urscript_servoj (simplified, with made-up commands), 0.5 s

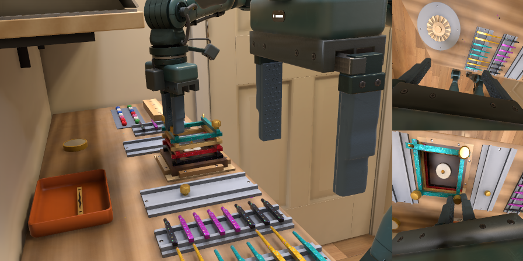R joints 92 37 -99 78 -87 83 -160, 550 -220 98, 0 0 -100, -35 94 0, 17. L joints 111 36 -110 81 -72 86 -138, 532 207 201, 0 0 -100, 0 -100 0, 110. Torso joints 365. Base. Camera 695 470 322, -25 -91 -32, -96 28 -6
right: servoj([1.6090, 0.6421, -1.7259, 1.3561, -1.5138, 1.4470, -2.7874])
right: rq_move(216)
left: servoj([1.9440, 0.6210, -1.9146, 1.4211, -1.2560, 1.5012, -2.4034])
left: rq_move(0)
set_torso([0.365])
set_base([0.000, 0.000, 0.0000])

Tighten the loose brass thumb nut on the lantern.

right: servoj([1.6172, 0.6391, -1.7447, 1.3543, -1.5043, 1.4366, -1.9016])
right: rq_move(232)
left: servoj([1.9415, 0.6215, -1.9157, 1.4225, -1.2576, 1.4982, -2.4028])
set_torso([0.367])
set_base([0.000, 0.000, 0.0002])
